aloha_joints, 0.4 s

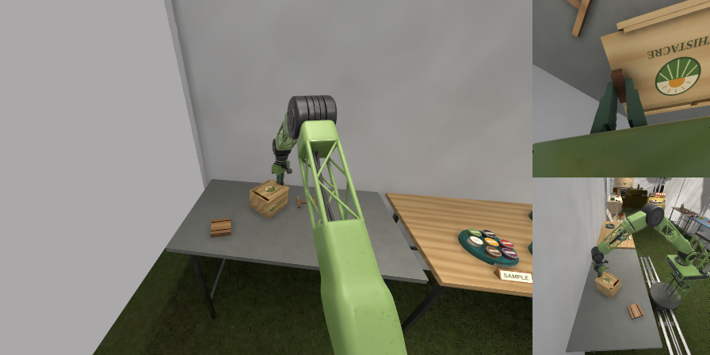R joints -10 51 79 0 50 141, 994 168 111, 0 -1 -100, -76 64 -1, 15. Torso joints 683. Base. Camera 29 200 775, 84 5 -54, 5 -100 0
[-0.179, 0.889, 1.376, -0.008, 0.874, 2.455, 0.14, 0.683, 0.000, 0.000, 0.000]

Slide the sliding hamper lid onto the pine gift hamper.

[-0.194, 0.873, 1.415, 0.012, 0.863, 2.458, 0.00, 0.683, 0.000, 0.000, 0.000]
